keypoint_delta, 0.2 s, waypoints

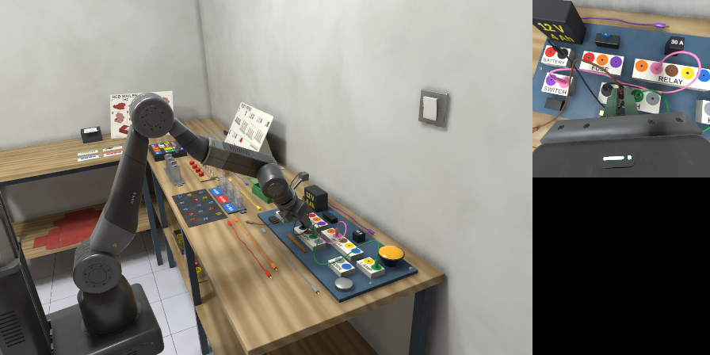R 90 614 1094, 44 82 37, 63 1 -78, 10. Base. Camera 1483, -2 38 92, 100 6 0

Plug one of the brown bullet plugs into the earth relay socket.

R499504499506500492494500506 B500500500
